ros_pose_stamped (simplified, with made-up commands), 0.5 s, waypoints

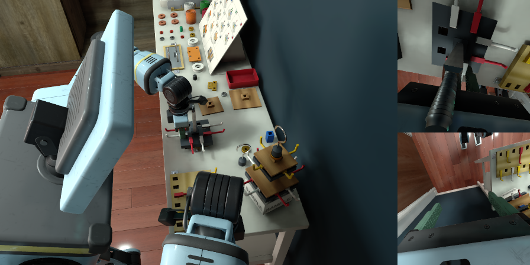R 388 -189 1182, 0 0 -100, 0 100 0, 110. L 355 370 910, 1 0 -100, 0 -100 0, 11. Base. Camera 342 -451 1837, 6 66 -75, 99 -13 -3
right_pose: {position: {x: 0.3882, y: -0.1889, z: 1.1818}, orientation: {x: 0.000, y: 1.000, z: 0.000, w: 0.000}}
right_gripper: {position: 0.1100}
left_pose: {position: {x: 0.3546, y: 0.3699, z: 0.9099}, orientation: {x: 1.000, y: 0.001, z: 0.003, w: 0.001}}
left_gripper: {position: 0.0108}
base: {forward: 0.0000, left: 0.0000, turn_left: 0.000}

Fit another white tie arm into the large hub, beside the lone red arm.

right_pose: {position: {x: 0.3884, y: -0.1889, z: 1.1817}, orientation: {x: 0.000, y: 1.000, z: 0.000, w: 0.000}}
left_pose: {position: {x: 0.3545, y: 0.3699, z: 0.9010}, orientation: {x: 1.000, y: 0.002, z: 0.004, w: 0.002}}
left_gripper: {position: 0.0000}
base: {forward: 0.0000, left: 0.0002, turn_left: 0.000}
